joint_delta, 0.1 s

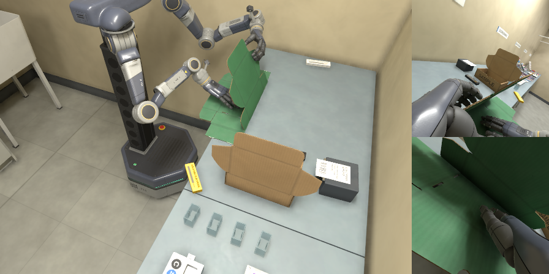R joints 35 40 -96 109 -3 -84 69, 455 -41 851, 16 0 -99, 99 1 16, 31, tips 55 104 75, 27 144 96, 4 155 101, -18 146 97, -39 121 88. L joints 35 41 -24 80 92 -89 3, 510 126 1051, -32 -84 -44, -88 44 -18, 69, tips 15 -6 124, 21 -89 125, 4 -90 125, -12 -89 122, -27 -90 109. Torso joints 575. Base. Camera 799 -1036 1783, -26 61 -74, 92 39 0

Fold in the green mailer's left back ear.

R493501520483550496482484i500499501m502470523r500497503l500502497 L545412489625449483440511t500505500i500496500m500495500r500494500l500495499
